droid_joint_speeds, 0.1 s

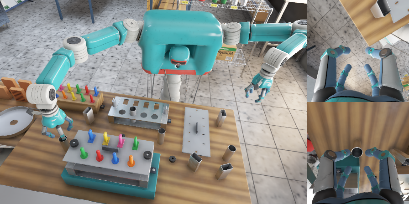R joints 75 66 -68 48 94 -90 -127, 556 -539 134, -1 1 -100, -57 82 1, 50, tips 0 -32 123, 31 0 123, 0 31 123, -31 0 123. L joints 87 90 -78 125 -77 83 -37, 368 341 184, 0 0 -100, 0 -100 0, 50, tips 0 32 123, 32 0 123, 0 -31 123, -32 0 123. Torso joints 411. Camera 1051 -205 810, -71 6 -70, 3 100 5

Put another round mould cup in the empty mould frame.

[-0.05, -0.04, 0.01, -0.08, -0.01, 0.06, -0.05, 0.61, 0.000, 0.000, 0.000, 0.000, 0.000, 0.000, 0.000, 0.000, 0.000, 0.000, 0.000, 0.000, 0.00, 0.00, 0.00, 0.00, 0.00, 0.00, 0.00, 0.61, 0.000, 0.000, 0.000, 0.000, 0.000, 0.000, 0.000, 0.000, 0.000, 0.000, 0.000, 0.000, 0.000]
